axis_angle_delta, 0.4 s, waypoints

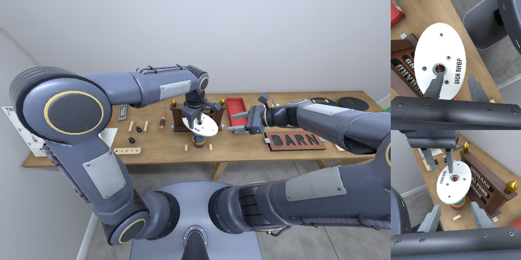R 368 -185 280, 33 71 -62, 90 -43 0, 60. L 402 -24 253, 0 -1 -100, -78 62 0, 48. Base. Head -3 56. Camera 43 -5 729, 55 -3 -83, -6 -100 0

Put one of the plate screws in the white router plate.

right position: 0.0 0.1 0.0; rotation: -0.98 0.18 0.02 0.1
left position: -1.1 13.0 -2.9; rotation: -0.53 0.14 0.83 26.8; gripper: 2.2
base: 0.0 0.0 0.0
